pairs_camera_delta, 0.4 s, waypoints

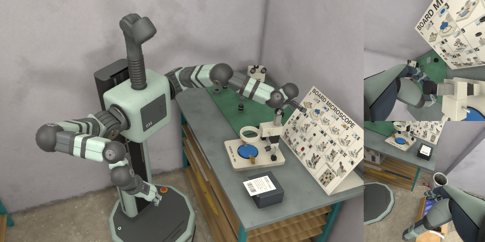R -135 256 1194, -29 45 84, 95 26 18, 81, tips 13 -10 103, 18 89 104, 3 90 105, -11 90 102. L 432 -46 1524, -21 68 70, -41 59 -69, 31, tips 13 -17 105, 20 -60 105, 5 -61 105, -8 -34 55. Base. Camera 1209, -4 -77 -64

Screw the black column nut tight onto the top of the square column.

R: position x=+0 y=+0 z=+0 rotation rx=+0.0 ry=+0.0 rz=+0.0 thumb thumb_x=+0 thumb_y=+0 thumb_z=+0 index index_x=+0 index_y=+0 index_z=+0 middle middle_x=+0 middle_y=+0 middle_z=+0 ring ring_x=+0 ring_y=+0 ring_z=+0 | L: position x=-1 y=-1 z=+0 rotation rx=+0.2 ry=+9.5 rz=+8.2 grip=-18 thumb thumb_x=+1 thumb_y=-16 thumb_z=-4 index index_x=-1 index_y=+8 index_z=-2 middle middle_x=+0 middle_y=+8 middle_z=-2 ring ring_x=+0 ring_y=+0 ring_z=-3 | base forward=+0 left=+0 turn_left=+0.0
